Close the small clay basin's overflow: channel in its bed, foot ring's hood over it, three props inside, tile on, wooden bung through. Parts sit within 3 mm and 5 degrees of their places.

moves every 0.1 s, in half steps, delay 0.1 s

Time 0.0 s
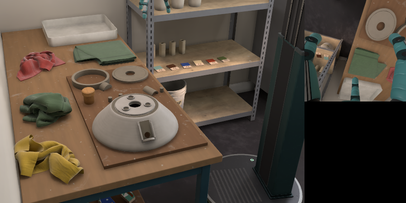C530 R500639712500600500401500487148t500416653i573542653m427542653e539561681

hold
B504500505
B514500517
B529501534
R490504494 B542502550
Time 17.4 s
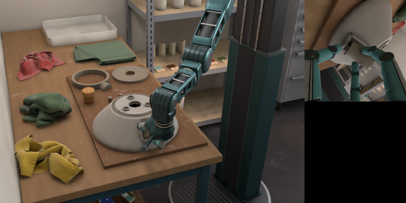C530 R499690531473562574466422553045t500460652i522513656m478513656e539633556

R498510508495500502500
R496520516492500502500
R493522521
R492516518
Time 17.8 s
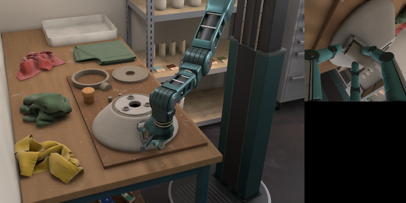C530 R498693534473564571466424556045t500460652i522513656m478513656e539638560

R496510511
hold
hold
hold
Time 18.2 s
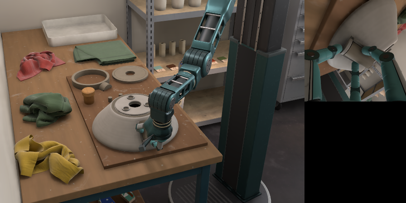C530 R497694535472564572466424555045t500460652i522513656m478513656e539639561

Ri494497498m506497498
R500500500i499500500m501500500
Rt500499500i501500500m499500500
Rt500498500i501501500m499501500
Rt500497500i502501499m498501499
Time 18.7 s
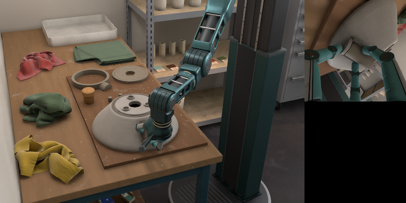C530 R497695535472564572466424555047t500459652i524514656m476514656e539639561

Rt500496500i502501499m498501499
Rt500491500i508505498m492505498
Rt500487500i514508497m485509497
Rt500491500i514508498
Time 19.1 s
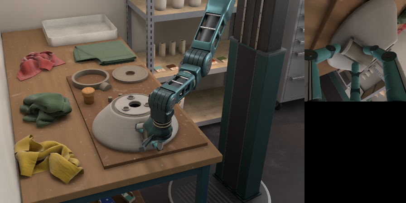C530 R497694535472564572466424555058t500452652i528516655m472516655e539639561

Rt500497500i509505498m491505498
Rt500502500m497502499
Rt500504500
Rt500504500
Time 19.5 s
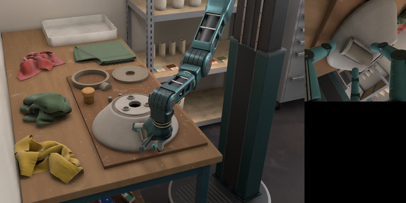C530 R497694535472564572466424555078t500448652i539523652m461522652e539639561

Rt500504500i499500500
Rt500504500
Rt500505500
Rt500504500
Rt500503500
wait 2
R506484485t500494500i505503500m495503500
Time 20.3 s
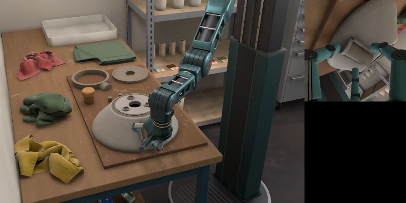C530 R497694535472564572466424555073t500455652i538522652m461522652e539639561

R512466467501500503500t500488500i510506500m490506500
R520448449506496517500t500484500i515508500m486508500
R523436444513490533500t500483500i516509500m484509500
R516420456519484548500t500482500i516509500m484509500
